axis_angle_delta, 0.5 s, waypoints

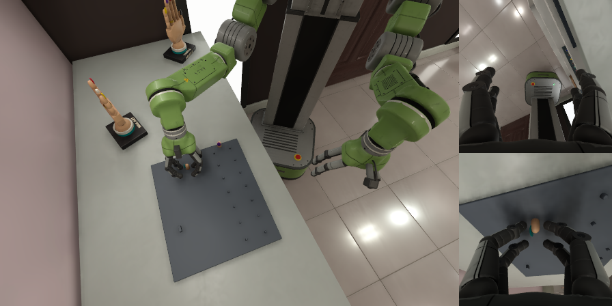R 628 -340 30, 27 11 -96, -38 92 0, 26, tips 19 -21 147, 18 21 147, -18 21 146, -18 -20 147. L 562 106 101, 0 0 -100, 0 -100 0, 126, tips 18 74 147, 18 -74 147, -18 -74 147, -18 74 147. Base. Camera 861 -134 638, -47 -13 -87, -24 97 -1

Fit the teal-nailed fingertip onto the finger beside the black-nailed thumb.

right position: 0.0 0.0 -0.2; gripper: 1.0; thumb: 0.0 0.9 0.0; index: 0.0 -0.9 0.0; middle: 0.0 -0.9 0.0; ring: 0.0 0.9 0.0
base: 0.0 0.0 0.0
